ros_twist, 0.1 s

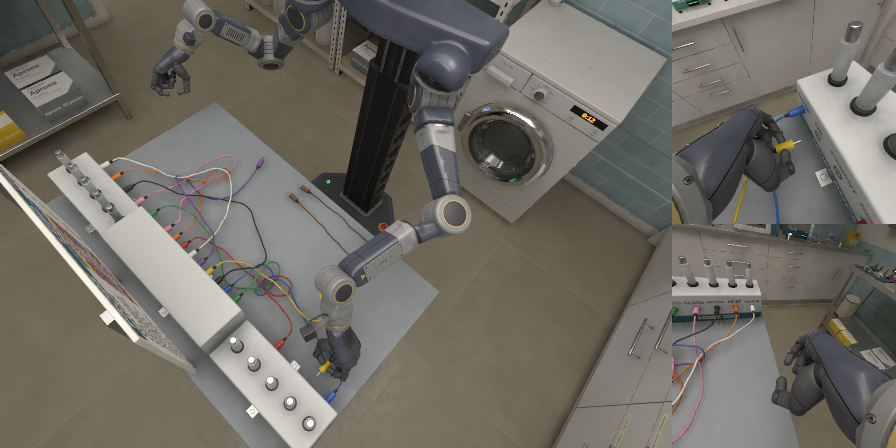R 441 -399 131, 24 35 -91, 82 -58 0, 10, tips 17 29 107, 17 65 108, 7 44 74, -10 41 66, -21 39 60. L 668 436 45, 42 -13 -90, 0 -99 14, 2, tips 18 -34 105, 19 -57 107, 7 -45 63, -10 -43 56, -22 -42 51. Base. Camera 804 471 982, -41 -26 -88, -68 73 10

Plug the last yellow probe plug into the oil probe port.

right_twist: {linear: {x: 0.000, y: 0.000, z: 0.000}, angular: {x: 0.00, y: 0.00, z: 0.00}}
right_gripper: {position: 0.010}
right_thumb: {thumb_x: 0.000, thumb_y: 0.000, thumb_z: 0.000}
right_index: {index_x: 0.000, index_y: 0.000, index_z: 0.000}
right_middle: {middle_x: 0.000, middle_y: 0.000, middle_z: 0.000}
right_ring: {ring_x: 0.000, ring_y: 0.000, ring_z: 0.000}
right_little: {little_x: 0.000, little_y: 0.000, little_z: 0.000}
left_twist: {linear: {x: 0.000, y: 0.000, z: 0.000}, angular: {x: 0.00, y: 0.00, z: 0.00}}
left_gripper: {position: 0.000}
left_thumb: {thumb_x: 0.000, thumb_y: 0.000, thumb_z: 0.000}
left_index: {index_x: 0.000, index_y: 0.000, index_z: 0.000}
left_middle: {middle_x: 0.000, middle_y: 0.000, middle_z: 0.000}
left_ring: {ring_x: 0.000, ring_y: 0.000, ring_z: 0.000}
left_little: {little_x: 0.000, little_y: 0.000, little_z: 0.000}
cmd_vel: {linear: {x: 0.000, y: 0.000}, angular: {z: 0.00}}
